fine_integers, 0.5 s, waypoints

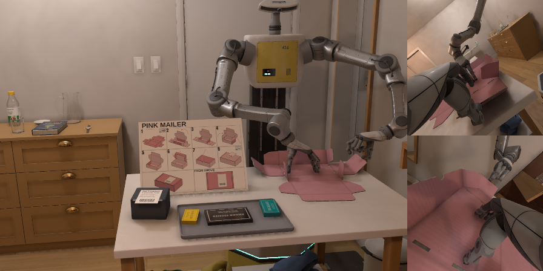R 627 1 17, 2 2 -100, 3 100 2, 103, tips 9 -7 133, 25 113 135, 7 112 135, -11 114 131. L 609 250 61, -2 -40 -92, 5 92 -40, 29, tips 15 -19 121, 16 -83 123, 7 -47 80, -11 -44 72. Base. Camera 2360 -526 633, -97 6 -25, 6 100 -2
62749,77,1672,437,31260,374,10312,930,-680,13282,2467,11275,13468,655,11229,13535,-1145,11378,13111,60943,24968,6099,-829,-30656,6335,2926,1465,-1932,12117,1631,-8257,12344,676,-4699,8032,-1072,-4360,7160,0,0,0

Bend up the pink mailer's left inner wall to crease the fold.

62525,-92,418,430,31422,41,10363,975,-600,13326,2472,11265,13471,655,11971,13543,-1162,11451,13094,60605,19283,6653,-942,-31201,2913,2349,1540,-2502,12138,1657,-8205,12339,677,-4669,8059,-1071,-4358,7190,-5,-12,-2
